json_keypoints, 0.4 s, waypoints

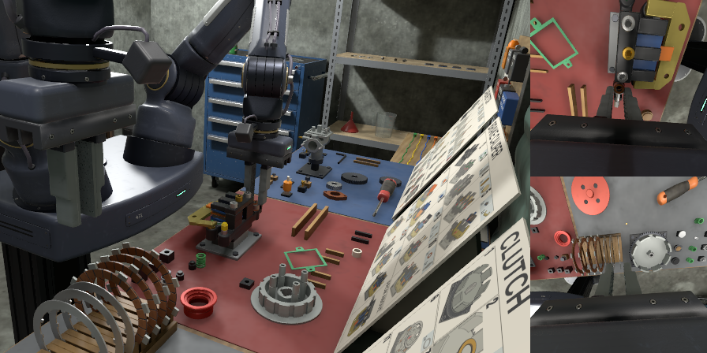R 381 -418 223, 0 0 -100, 0 -100 0, 16. L 367 26 75, 0 0 -100, -100 0 0, 15. Base. Camera 687 -714 411, -36 87 -34, 91 40 8
{"right": {"points": [380.5, -417.9, 342.6, 380.5, -400.3, 222.6, 380.5, -436.2, 222.7]}, "left": {"points": [367.1, 26.2, 195.4, 349.6, 26.0, 75.4, 385.0, 26.1, 75.4]}, "base": [0.0, 0.0, 0.000]}

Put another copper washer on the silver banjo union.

{"right": {"points": [380.7, -417.9, 342.5, 380.7, -400.3, 222.5, 380.7, -436.2, 222.6]}, "left": {"points": [367.7, 28.2, 194.3, 347.1, 28.0, 74.2, 388.6, 28.1, 74.3]}, "base": [0.1, 0.0, 0.000]}
